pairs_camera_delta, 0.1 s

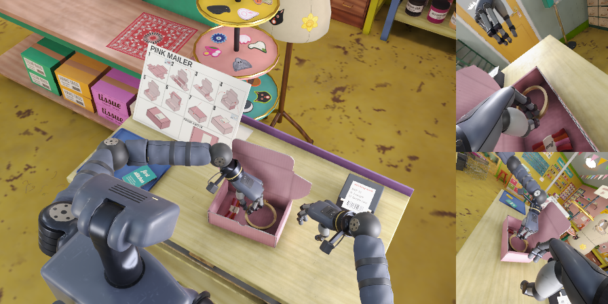R 232 214 1346, -11 53 84, -59 -72 37, 46, tips 15 17 124, 24 77 125, 6 78 125, -10 40 66, -22 39 59. L 64 178 1523, -2 65 76, -92 -30 24, 2, tips 15 -37 125, 25 -53 126, 6 -55 125, -10 -43 56, -22 -41 51. Base. Camera 2190, 1 -64 -76

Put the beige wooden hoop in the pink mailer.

R: position x=-1 y=+0 z=+0 grip=-1 thumb thumb_x=+0 thumb_y=+0 thumb_z=+0 index index_x=-1 index_y=+0 index_z=+0 ring ring_x=+0 ring_y=+0 ring_z=+0 little little_x=+0 little_y=+0 little_z=+0 | L: position x=-1 y=+16 z=+20 rotation rx=+0.2 ry=+0.2 rz=-0.4 grip=-2 thumb thumb_x=+2 thumb_y=-20 thumb_z=-7 index index_x=-3 index_y=+9 index_z=-3 middle middle_x=+0 middle_y=+9 middle_z=-5 ring ring_x=+0 ring_y=+0 ring_z=+0 little little_x=+0 little_y=+0 little_z=+0 | base forward=+0 left=+0 turn_left=+0.0
